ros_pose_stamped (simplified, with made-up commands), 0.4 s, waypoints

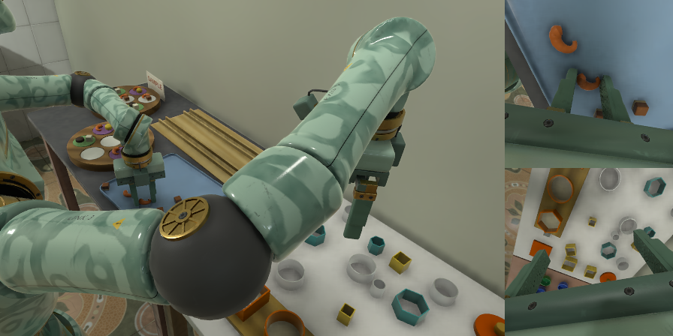R 497 -471 295, -1 0 -100, 77 64 0, 110. L 400 20 16, 0 1 -100, 93 -37 0, 31. Base. Camera 117 -653 634, 56 58 -59, 74 -67 5
right_pose: {position: {x: 0.4973, y: -0.4706, z: 0.2946}, orientation: {x: -0.422, y: -0.907, z: 0.001, w: 0.002}}
right_gripper: {position: 0.1100}
left_pose: {position: {x: 0.4005, y: 0.0199, z: 0.0165}, orientation: {x: -0.827, y: -0.562, z: -0.001, w: 0.002}}
left_gripper: {position: 0.0310}
base: {forward: 0.0000, left: 0.0000, turn_left: 0.000}

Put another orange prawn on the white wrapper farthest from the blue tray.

right_pose: {position: {x: 0.4973, y: -0.4704, z: 0.2947}, orientation: {x: -0.422, y: -0.907, z: 0.001, w: 0.002}}
left_pose: {position: {x: 0.3997, y: 0.0200, z: 0.0174}, orientation: {x: -0.827, y: -0.562, z: 0.001, w: 0.003}}
left_gripper: {position: 0.0280}
base: {forward: -0.0003, left: 0.0000, turn_left: 0.001}
